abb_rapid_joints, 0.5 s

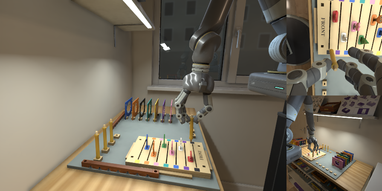R joints 21 22 29 137 -40 26 44, 440 33 149, 8 -2 -100, 97 -24 8, 7, tips 0 -16 176, 30 37 178, 0 14 180, -30 37 178. Torso joints 833. Base. Camera 652 612 361, -3 -98 -21, -100 3 1
MoveAbsJ [20.5,22.2,28.7,136.9,-39.9,25.6,44.1], vmax, fine, tool0;
g_MoveTo 7.5;
Set_thumb [0.0,-16.3,176.4];
Set_index [30.3,36.6,178.4];
Set_middle [0.0,14.5,180.3];
Set_ring [-30.3,36.6,178.4];
Set_torso [833.4];
Set_base [0.0,0.0,0.0];

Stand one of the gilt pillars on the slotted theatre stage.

MoveAbsJ [17.1,19.6,28.1,141.4,-39.8,23.1,49.1], vmax, fine, tool0;
g_MoveTo 0.0;
Set_thumb [0.0,-8.8,174.1];
Set_index [30.3,36.7,178.4];
Set_middle [0.0,0.7,174.9];
Set_ring [-30.3,36.7,178.4];
